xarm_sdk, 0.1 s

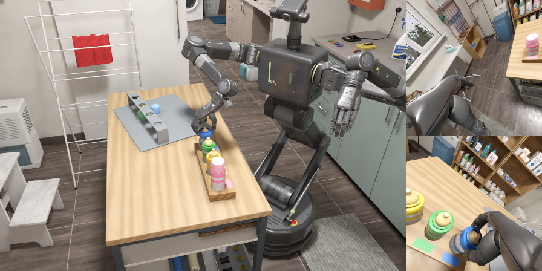R 486 -117 130, 0 1 -100, 80 -60 -1, 50, tips 15 15 124, 24 80 125, 6 80 125, -10 42 56, -22 41 51. L 350 397 317, 0 0 -100, -97 -25 0, 96, tips 15 12 123, 21 -106 124, 4 -106 125, -13 -107 122, -28 -104 102. Base. Camera 1399 759 950, -60 -58 -55, -69 72 -2
right.set_servo_cartesian([486.5, -117.3, 129.6, -179.5, -0.6, 53.1])
right.set_gripper_position(447)
right.move_thumb(15.0, 14.8, 124.4)
right.move_index(23.8, 80.3, 125.1)
right.move_middle(6.0, 80.2, 125.1)
right.move_ring(-9.7, 42.0, 56.2)
right.move_little(-21.7, 41.2, 51.4)
left.set_servo_cartesian([349.9, 396.6, 316.6, -179.9, -0.1, -75.8])
left.set_gripper_position(850)
left.move_thumb(15.1, 12.0, 123.1)
left.move_index(21.1, -105.7, 124.2)
left.move_middle(4.0, -106.2, 125.3)
left.move_ring(-12.5, -106.9, 121.5)
left.move_little(-28.1, -104.4, 102.2)
base.move(0.0, 0.0, 0.0)

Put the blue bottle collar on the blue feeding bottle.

right.set_servo_cartesian([486.2, -117.3, 119.9, -179.5, -0.6, 53.2])
right.set_gripper_position(318)
right.move_thumb(17.2, 46.4, 116.4)
right.move_index(21.9, 63.4, 122.4)
right.move_middle(6.0, 63.3, 121.1)
right.move_ring(-9.8, 41.7, 56.5)
right.move_little(-21.1, 40.4, 52.3)
left.set_servo_cartesian([349.5, 396.4, 316.8, -179.9, -0.1, -75.8])
base.move(0.1, 0.2, 0.0)
